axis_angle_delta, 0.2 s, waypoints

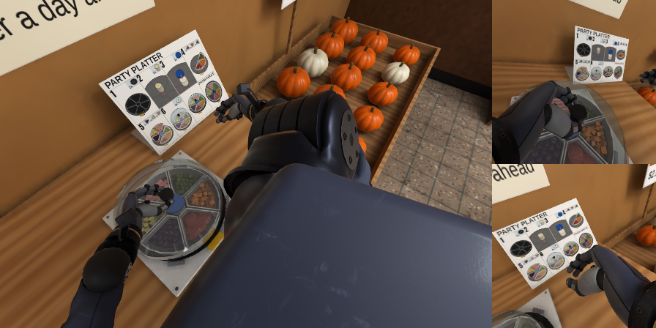R 337 -472 1043, 70 33 -64, 42 -91 0, 7, tips 15 36 124, 24 58 125, 6 58 125, -10 40 66, -21 39 59. L 371 -183 998, -23 -73 -64, -95 31 -1, 28, tips 15 -22 124, 24 -68 125, 6 -63 125, -10 -43 56, -22 -42 51. Base. Head -68 58. Camera 76 -63 1530, 20 -48 -85, -92 -38 0

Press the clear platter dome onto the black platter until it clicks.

right position: 0.0 0.0 0.0; gripper: 0.7; thumb: 0.0 0.0 0.0; index: 0.0 0.0 0.0; middle: 0.0 0.0 0.0; ring: 0.0 0.0 -0.1; little: 0.0 0.0 0.0
left position: 0.1 -0.1 -0.3; rotation: -0.83 0.56 0.00 1.8; gripper: 1.2; thumb: 0.5 -3.6 -1.3; index: -0.2 1.9 -0.6; middle: -0.1 1.4 -0.6; ring: 0.0 0.0 0.0; little: 0.0 0.0 0.0
base: 0.0 0.0 0.0
head: 0.1 0.0
